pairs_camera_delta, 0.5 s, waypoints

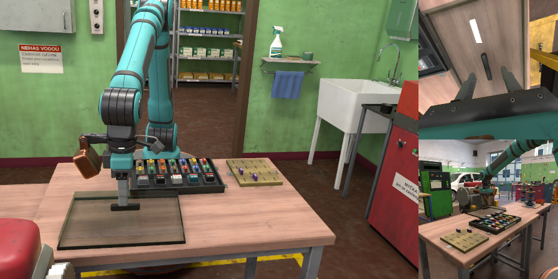R -212 135 872, -6 93 36, 17 36 -92, 56. Camera 532, 7 -93 -36

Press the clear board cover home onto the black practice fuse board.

position x=+1 y=+11 z=+4 rotation rx=-0.2 ry=+0.0 rz=+0.0 grip=-29
